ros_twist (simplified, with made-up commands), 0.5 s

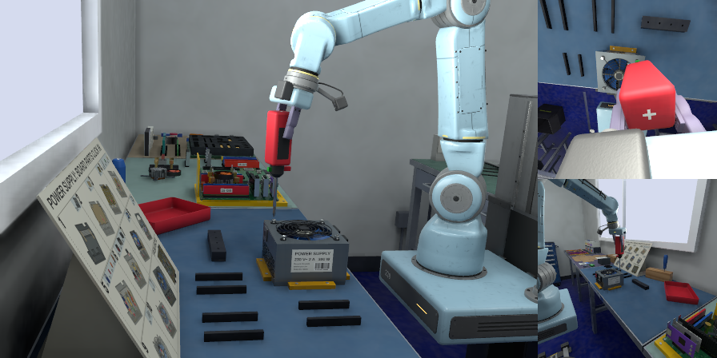R 470 41 279, 23 8 -97, 30 -96 0, 41. Base. Camera 693 1067 411, -18 -96 -21, -98 17 6

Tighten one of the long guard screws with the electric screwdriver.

twist: {linear: {x: 0.000, y: 0.001, z: -0.018}, angular: {x: 0.00, y: 0.00, z: 0.00}}
gripper: {position: 0.032}
cmd_vel: {linear: {x: 0.000, y: 0.000}, angular: {z: 0.000}}
